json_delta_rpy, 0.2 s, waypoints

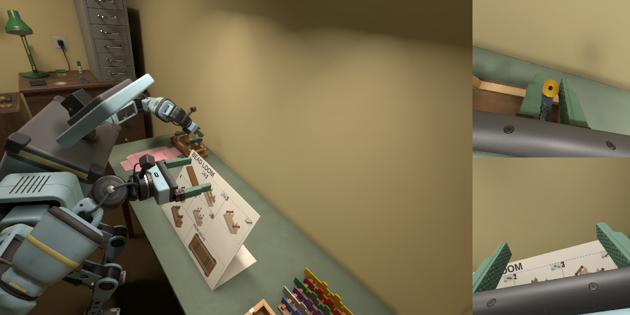R 506 -313 383, 94 35 -7, 35 -94 -3, 110. L 590 378 132, 61 33 -72, 48 -88 0, 21. Base. Camera 459 -808 770, 25 80 -55, 97 -23 11

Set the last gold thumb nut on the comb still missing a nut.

{"right": {"position": {"x": -0.2, "y": 0.0, "z": 0.1}}, "left": {"position": {"x": 0.3, "y": -0.2, "z": -7.9}, "rotation": {"roll": 0.0, "pitch": -0.1, "yaw": 0.0}, "grip": 0.10}, "base": {"forward": -0.1, "left": -0.2, "turn_left": 0.0}}
